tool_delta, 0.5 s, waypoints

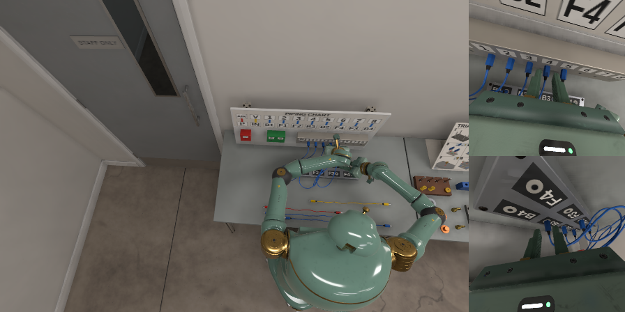R 495 1456 560, -59 68 43, -59 0 -81, 23. L 415 1340 627, 7 75 66, 99 0 -10, 22. Base. Camera 1520, -8 91 40, 100 8 0

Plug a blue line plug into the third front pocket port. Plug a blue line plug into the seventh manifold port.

R497522415499537486500 L568466424500501500500 B500500500
